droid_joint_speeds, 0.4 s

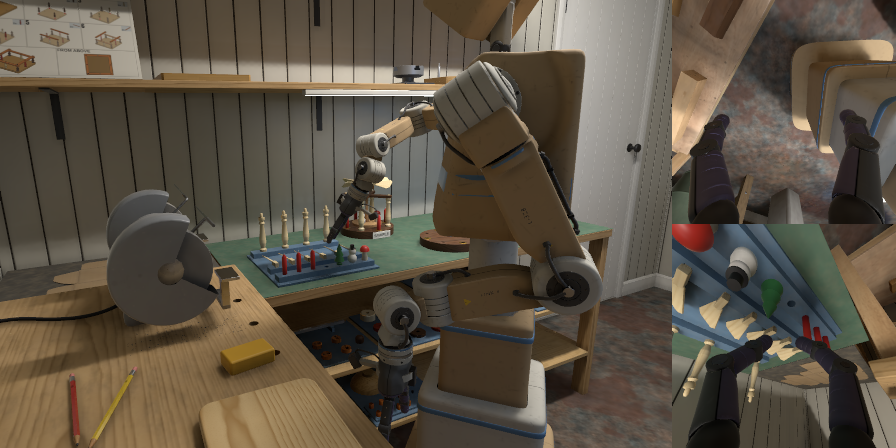R joints 86 36 -109 104 -53 -34 53, 477 -226 897, 49 6 -87, -13 99 0, 26, tips 0 -22 146, 0 21 147. L joints -34 -7 0 115 30 -78 56, 130 290 705, 0 0 -100, 0 -100 0, 126, tips 0 75 146, 0 -74 147. Torso joints 557. Base. Camera -58 967 1263, 39 -89 -24, -92 -40 -1

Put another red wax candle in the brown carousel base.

[-0.01, -0.27, 0.00, -0.23, 0.03, 0.07, -0.04, 0.79, 0.000, 0.000, 0.000, 0.000, 0.000, 0.000, 0.00, 0.00, 0.00, 0.01, 0.00, 0.00, 0.00, 0.00, 0.000, 0.000, 0.000, 0.000, 0.000, 0.000, -0.001, 0.000, 0.000, 0.000]
